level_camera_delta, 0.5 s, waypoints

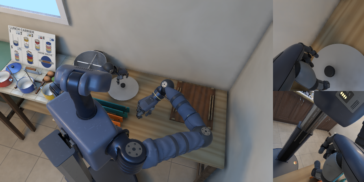R 49 1025 584, -22 97 -13, -82 -26 -51, 10, tips 17 29 107, 17 65 108, 6 43 74, -10 40 66, -21 39 59. L -89 1218 1009, -1 100 -1, -70 -1 -71, 48, tips 15 -3 125, 15 -89 125, 6 -43 74, -10 -40 66, -21 -39 60. Base. Camera 1325, 1 80 60, 100 -1 0

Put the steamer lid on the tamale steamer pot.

R501501500500500500501t500500500i500500500m500500500r500500500l499500500 L500510501500500500499t500498500i500502500m501500498r500501499l500500500 B500500500
